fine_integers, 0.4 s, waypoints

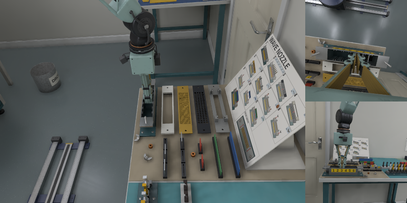R 756 459 60, 0 0 -100, 0 100 0, 2. Camera 868 -335 766, -9 73 -67, 100 4 -9
75620,45901,6004,74,-31372,-30,183

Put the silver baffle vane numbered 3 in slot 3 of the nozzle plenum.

75629,45891,5526,73,-31449,5,4
